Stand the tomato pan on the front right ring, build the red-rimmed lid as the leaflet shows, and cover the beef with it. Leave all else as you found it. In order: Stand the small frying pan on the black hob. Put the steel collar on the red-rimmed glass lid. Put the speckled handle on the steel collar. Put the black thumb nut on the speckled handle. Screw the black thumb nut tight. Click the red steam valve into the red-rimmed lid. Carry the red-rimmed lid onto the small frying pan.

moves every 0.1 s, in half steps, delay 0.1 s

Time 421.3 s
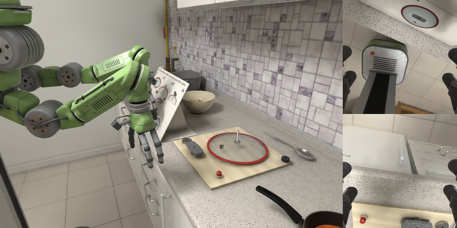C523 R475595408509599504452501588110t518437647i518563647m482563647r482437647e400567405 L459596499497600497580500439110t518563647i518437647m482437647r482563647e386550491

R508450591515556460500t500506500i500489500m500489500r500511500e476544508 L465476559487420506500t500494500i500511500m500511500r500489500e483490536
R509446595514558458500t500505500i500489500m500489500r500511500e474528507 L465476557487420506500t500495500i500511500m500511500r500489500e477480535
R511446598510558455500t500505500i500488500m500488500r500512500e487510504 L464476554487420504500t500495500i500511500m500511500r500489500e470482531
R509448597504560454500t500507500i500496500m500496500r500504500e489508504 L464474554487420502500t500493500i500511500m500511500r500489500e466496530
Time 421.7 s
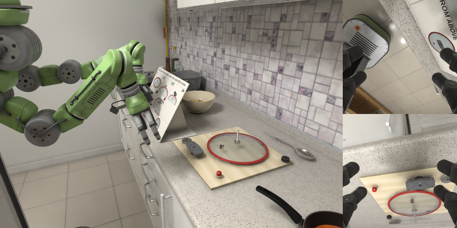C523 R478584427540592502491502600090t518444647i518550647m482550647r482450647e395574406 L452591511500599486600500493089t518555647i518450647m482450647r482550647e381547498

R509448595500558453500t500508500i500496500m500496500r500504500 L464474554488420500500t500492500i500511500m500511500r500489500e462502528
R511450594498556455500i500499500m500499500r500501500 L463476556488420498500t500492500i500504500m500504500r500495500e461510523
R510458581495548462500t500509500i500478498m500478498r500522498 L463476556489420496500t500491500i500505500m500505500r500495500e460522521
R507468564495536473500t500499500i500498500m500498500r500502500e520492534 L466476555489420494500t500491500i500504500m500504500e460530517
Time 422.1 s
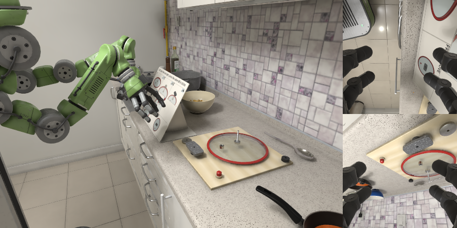C523 R481574445563575479531501595074t518453647i518543647m482543647r482457647e399573414 L445586522512597480587499550071t518545647i518458647m482458647r482541647e372550503

R501480539495522483500t500499500i500499500m500499500r500501500 L464476552489420492500t500498500i500508499m500508499r500492499
R497488514t500500499i500509500m500509500r500491500 L462474550492418490500t500481496i500533491m500533491r500467491
R496496499t500502500 L462474550494420491500t500498500i500502500m500502500r500498500
L465476548494420489500t500501500i500492501m500492501r500509501
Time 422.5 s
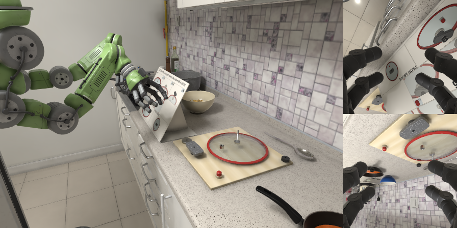C523 R482571450566569471540501592074t518454646i518544646m482544646r482456646e401571418 L439580534529595486544499590036t518531645i518479643m482479643r482521643e364558505

L465478548496420489500t500507501i500483503m500483503
L466478551498420489500t500502500
L466476551500418488500
L466476551502418488500
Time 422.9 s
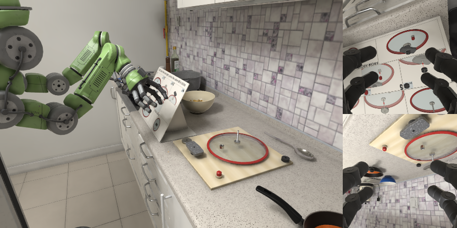C523 R482571450566570471540500592075t518455647i518545646m482545646r482455646e401571418 L432576545541591505487500599059t518538646i518463646m482463646r482538646e358566505

L469476547504424489500
L472478542504430491500
L479484527503450492500
L490492512503476496500
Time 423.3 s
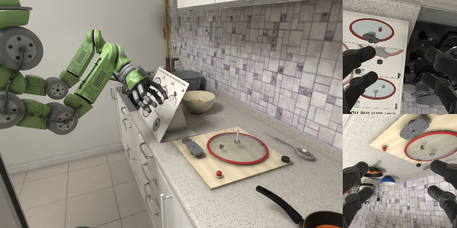C523 R482571450566570471540500592075t518455647i518545646m482545646r482455646e401571418 L426571555540588527442501582059t518538646i518463646m482463646r482538646e357569504

hold
hold
hold
L498498498
hold
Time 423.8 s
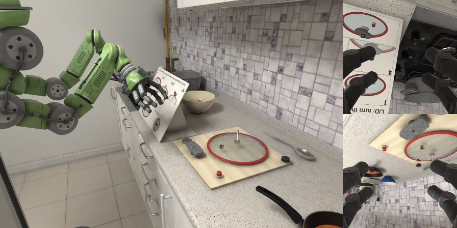C523 R482571450566570471540500592075t518455647i518545646m482545646r482455646e401571418 L426571555539588529440500580059t518538646i518463646m482463646r482538646e357569504

R497498495 L497496495
hold
hold
R498498500
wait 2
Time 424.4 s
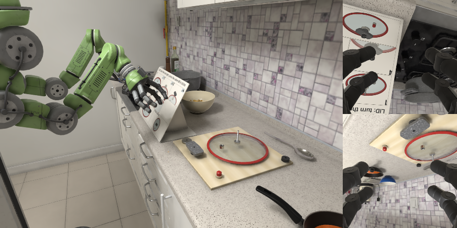C523 R482571450566570471540500592075t518455647i518545646m482545646r482455646e401571418 L426571555539588529441500580059t518538646i518463646m482463646r482538646e357569503

B500496500
B499489501
B498481501
B498474501
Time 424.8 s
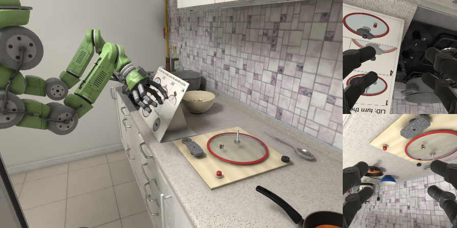C523 R483571448566569471540501592075t518455647i518545646m482545646r482455646e403571415 L427571553539588528440501580059t518538646i518463646m482463646r482538646e359569500

B498467502
B497461502
B496455503
B496450503
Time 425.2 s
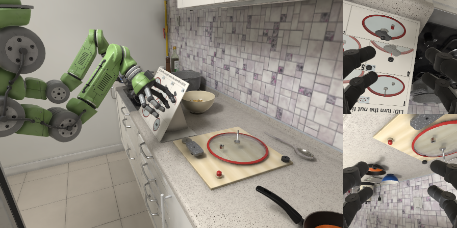C523 R492571434566570471539500592075t518455647i518545646m482545646r482455646e412571402 L436571539539588529440500580059t518538646i518463646m482463646r482538646e367569487

B496445503
B496441503
B495437504
B495434504
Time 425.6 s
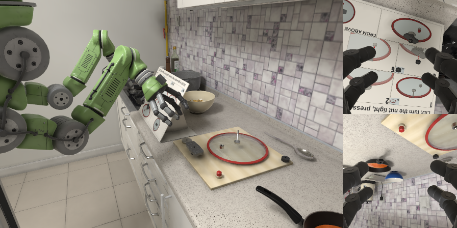C523 R505571415566570472538500592075t518455647i518545646m482545646r482455646e425571382 L447571519539588529439500579059t518538646i518463646m482463646r482538646e380569466

B495432504
B495432503
B495432504
B495432504
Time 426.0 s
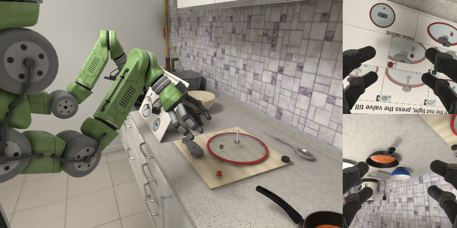C523 R521571392566570473537500593075t518455647i518545646m482545646r482455646e441571359 L462571496538588530438500579059t518538646i518463646m482463646r482538646e395569443

B495433504
B495436503
B495439503
B495442503
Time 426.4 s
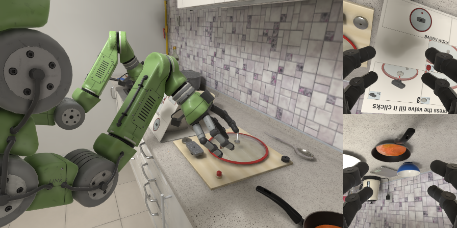C523 R536571371567570474536500593075t518455647i518545646m482545646r482455646e456571337 L476571474538588530437500578059t518538646i518463646m482463646r482538646e409569420

B496446503
B496452503
B497458503
R495498503 B497464502
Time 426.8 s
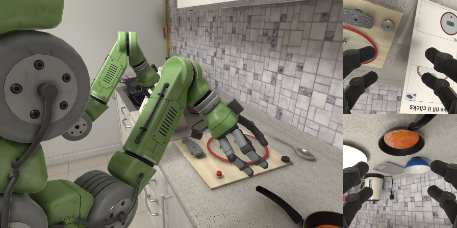C523 R548571355567570474536500593075t518455647i518545646m482545646r482455646e468571320 L487571457537588531437500578059t518538646i518463646m482463646r482538646e420569403

B498470502
B498477501
B499485501
B499492500
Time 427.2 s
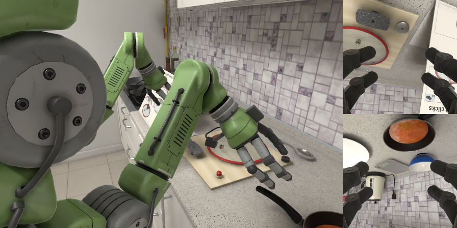C523 R553571347567570475535500594075t518455647i518545646m482545646r482455646e474571312 L492571449537588531437500577059t518538646i518463646m482463646r482538646e426569395

hold
hold
hold
hold
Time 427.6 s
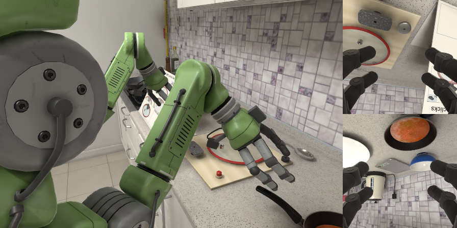C523 R553571347567570474535500594075t518455647i518545646m482545646r482455646e474571311 L492571449537588530437500577059t518538646i518463646m482463646r482538646e426569394

hold
hold
hold
hold
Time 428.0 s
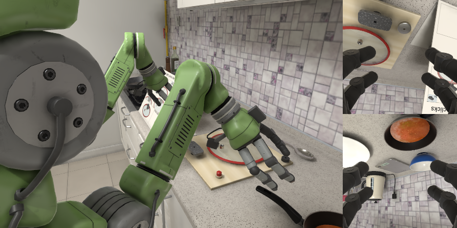C523 R553571347567570475535500594075t518455647i518545646m482545646r482455646e474571311 L492571449537588531437500577059t518538646i518463646m482463646r482538646e426569394

hold
R516512502509506521500
R536528504519512543500
R550540506525514559500
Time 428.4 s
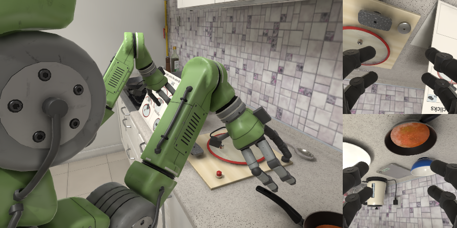C523 R556574347555580476539500592075t518455647i518545646m482545646r482455646e480567315 L492571449538588531437500577059t518538646i518463646m482463646r482538646e426569394

R556546507530514565500
R558548506535516568500
R555548503538516566500
R553548502540518565500
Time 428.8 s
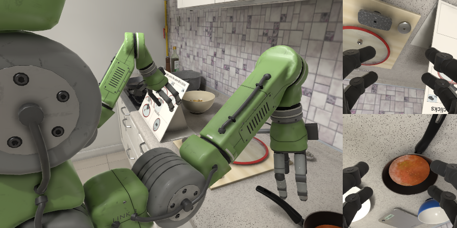C523 R567585350509599493550501587075t518455647i518545646m482545646r482455646e500554318 L492571449537588530437500577059t518538646i518463646m482463646r482538646e426569394

R553548502543518562500
R550546504542516555500e607456480 Le502502500
R547546503541514551500
R542540504537514544500
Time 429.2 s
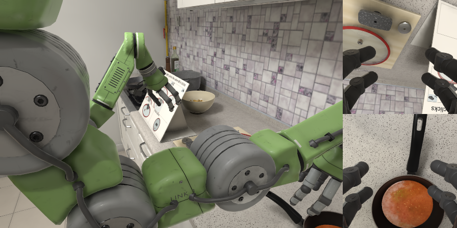C523 R577595351468592523559501581075t518455647i518545646m482545646r482455646e523545315 L492571449538587531437500577059t518538646i518463646m482463646r482538646e426569394

R534536502532512536500
R526528502526510529500
hold
hold
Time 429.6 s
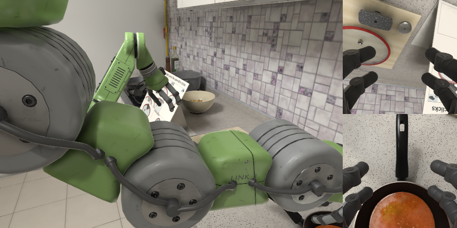C523 R583600352451577541564501577075t518455647i518545646m482545646r482455646e538542312 L493571448537588531437500577059t518538646i518463646m482463646r482538646e426569394

R494500501500502498500
hold
hold
hold
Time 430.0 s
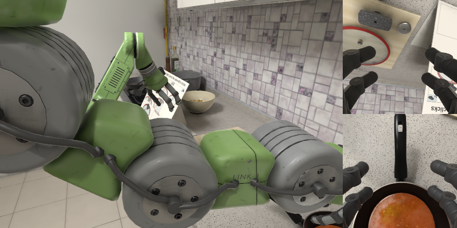C523 R582600352452577541565500576075t518455647i518545646m482545646r482455646e537543311 L492571449537588531437500577059t518538646i518463646m482463646r482538646e426569394

hold
hold
R496498501
hold
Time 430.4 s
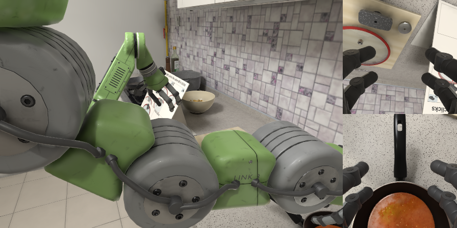C523 R583601352452577541565500576075t518455647i518545646m482545646r482455646e537543311 L492571449537588531437500577059t518538646i518463646m482463646r482538646e426569394

hold
hold
R488510507t500504500i500496500m500496500r500504500
R478522515t500509500i500490500m500490500r500510500
R471530520t500512499i500488500m500488500r500512500
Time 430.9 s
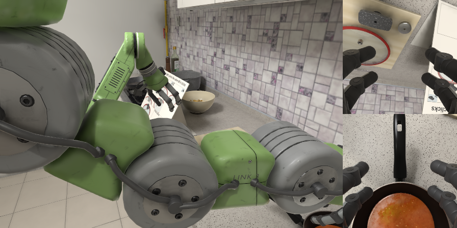C523 R581602354452577541565500576071t518457647i518544646m482544646r482456646e536546312 L492571448537588531437500577059t518538646i518463646m482463646r482538646e426569394

R468532521500502500500t500512499i500488500m500488500r500512500
R470532522t500511500i500489500m500489500r500511500
R475528519t500511498i500483497m500483497r500517497
R480524514t500500501i500499500m500499500r500501500
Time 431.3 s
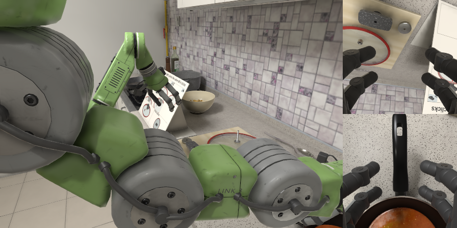C523 R576609358452577541566500575042t518472646i518529646m482529646r482471646e531554314 L492571449537588531437500577059t518538646i518463646m482463646r482538646e426569394

R481520512t500502500i500496500m500496500r500504500
R483518510t500499501i500503501m500503501r500497501
R486516509
R490510506i500501501m500501501r500499501
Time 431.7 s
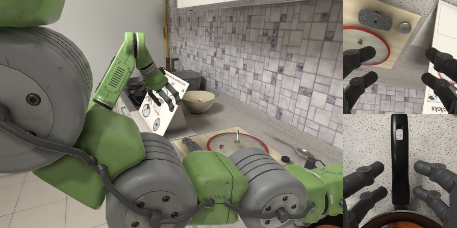C523 R573614361452577541566500576035t518474646i518525646m482525646r482475646e529557315 L492571449537588531437500577059t518538646i518463646m482463646r482538646e426569394

hold
hold
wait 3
R496496499
hold
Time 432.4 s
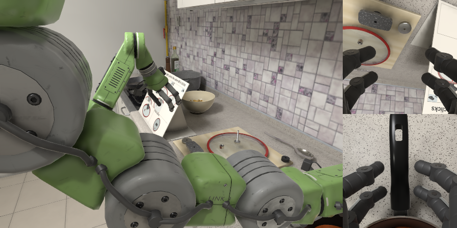C523 R573615361452577542566500575036t518474646i518526647m482526647r482474647e528558315 L492571449537588531437500577059t518538646i518463646m482463646r482538646e426569394

hold
hold
R497498497500502498500t500505500i500494500m500494500r500506500
R499498498
R499498498t500505500i500494500m500494500r500506500
